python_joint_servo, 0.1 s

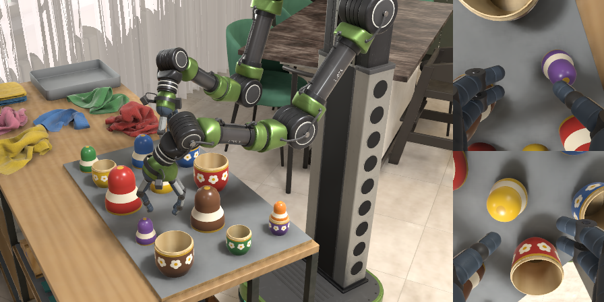R joints -9 13 115 22 -92 153, 543 -106 172, 0 0 -100, -72 -69 0, 58, tips 0 -38 145, 12 37 147, -12 37 147. L joints -1 32 77 21 -75 147, 705 169 126, -1 0 -100, 82 -57 -1, 50, tips 0 35 146, 12 -33 147, -12 -33 147. Torso joints 656. Base. Camera 1256 1343 977, -48 -74 -47, -84 54 0
right.servo_j([-0.158, 0.219, 2.000, 0.377, -1.612, 2.671])
right.gripper.move(0.058)
right.move_thumb(0.000, -0.038, 0.145)
right.move_index(0.012, 0.037, 0.147)
right.move_middle(-0.012, 0.037, 0.147)
left.servo_j([-0.022, 0.553, 1.343, 0.373, -1.310, 2.568])
left.gripper.move(0.050)
left.move_thumb(0.000, 0.035, 0.146)
left.move_index(0.012, -0.033, 0.147)
left.move_middle(-0.012, -0.033, 0.147)
torso.move(0.656)
base.move(0.000, 0.000, 0.000)

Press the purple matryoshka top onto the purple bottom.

right.servo_j([-0.096, 0.223, 2.001, 0.376, -1.607, 2.673])
left.servo_j([-0.069, 0.649, 1.145, 0.384, -1.204, 2.530])
left.gripper.move(0.051)
left.move_middle(-0.012, -0.034, 0.147)
